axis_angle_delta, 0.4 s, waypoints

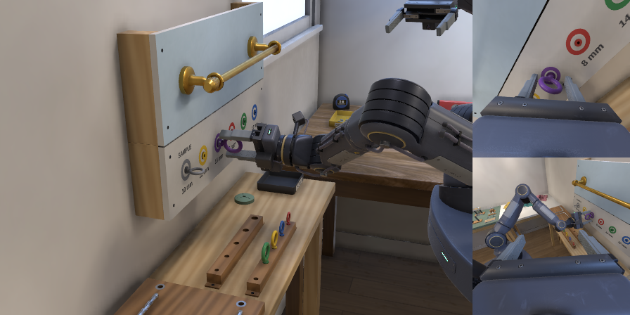R 223 -210 458, 53 77 -35, 82 -58 -2, 110. L 644 -55 229, 96 -27 0, -15 -50 -86, 55. Camera 519 1079 638, 9 -93 -36, -100 -9 -3

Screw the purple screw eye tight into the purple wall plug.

right position: 0.0 0.0 0.0; rotation: -0.76 -0.61 -0.23 0.1
left position: 0.0 -0.1 0.0; rotation: -0.96 0.27 -0.01 51.8; gripper: 1.5
